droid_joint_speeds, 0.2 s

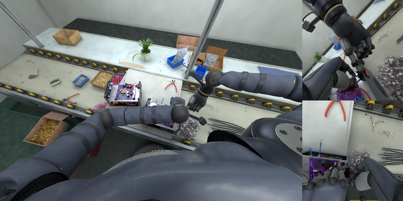R joints 70 81 -97 124 94 -68 99, 302 -257 206, -44 72 -54, 24 -49 -84, 0, tips 15 38 124, 16 56 126, 6 44 74, -10 40 66, -21 39 60. L joints 47 -11 -91 100 11 -91 64, 330 -219 183, 8 4 -100, -82 58 -5, 0, tips 12 -41 124, 16 -55 125, 7 -45 63, -10 -43 56, -22 -41 51. Torso joints 759. Base. Head -13 60. Camera 115 -15 729, 49 -11 -86, -23 -97 0

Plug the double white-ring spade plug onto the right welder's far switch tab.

[0.00, 0.00, 0.00, 0.01, 0.00, 0.00, 0.01, 1.00, 0.000, 0.000, 0.000, 0.000, 0.000, 0.000, 0.000, 0.000, 0.000, 0.000, 0.000, 0.000, 0.000, 0.000, 0.000, 0.01, -0.05, 0.14, -0.09, 0.17, -0.06, -0.05, 1.00, -0.005, 0.072, 0.015, -0.010, -0.064, 0.015, 0.000, 0.010, 0.032, 0.000, 0.008, 0.036, 0.002, 0.006, 0.022, 0.000, 0.000, 0.000, 0.00, 0.00, 0.00]
